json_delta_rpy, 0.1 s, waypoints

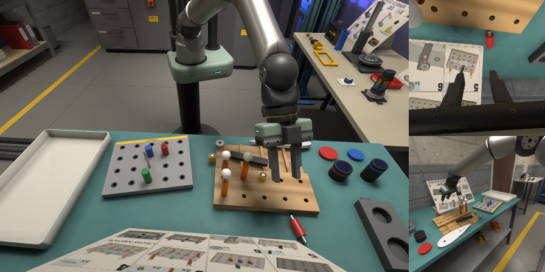R 842 34 156, 61 -6 -79, 9 100 0, 38. Base. Camera 1044 -209 538, -69 19 -70, 27 96 -1

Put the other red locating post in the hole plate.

{"arm": {"position": {"x": 38.1, "y": 17.4, "z": -46.2}, "rotation": {"roll": -0.5, "pitch": -4.7, "yaw": 2.6}}}
